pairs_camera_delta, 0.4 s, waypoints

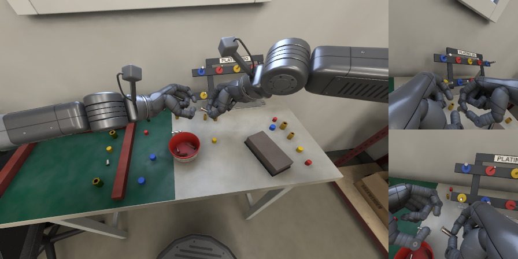R 40 -44 438, -53 68 52, -2 -61 79, 0, tips 18 37 106, 19 54 107, 6 45 62, -10 43 55, -22 42 51. L 8 -64 424, 88 31 34, -4 79 -61, 11, tips 17 -29 106, 18 -66 108, 6 -44 74, -10 -40 66, -21 -39 60. Base. Camera 407, -2 -65 -76

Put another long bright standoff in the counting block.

R: position x=+0 y=+0 z=+0 thumb thumb_x=+1 thumb_y=+5 thumb_z=-2 index index_x=+1 index_y=-5 index_z=-3 middle middle_x=+0 middle_y=+0 middle_z=+0 ring ring_x=+0 ring_y=-1 ring_z=+0 little little_x=+0 little_y=+0 little_z=+0 | L: position x=+23 y=+9 z=+8 rotation rx=-1.1 ry=+2.1 rz=+1.2 grip=-6 thumb thumb_x=+0 thumb_y=-5 thumb_z=+0 index index_x=+0 index_y=+5 index_z=+0 middle middle_x=+0 middle_y=+0 middle_z=+0 ring ring_x=+0 ring_y=+0 ring_z=+0 little little_x=+0 little_y=+0 little_z=+0 | base forward=+0 left=+0 turn_left=+0.0
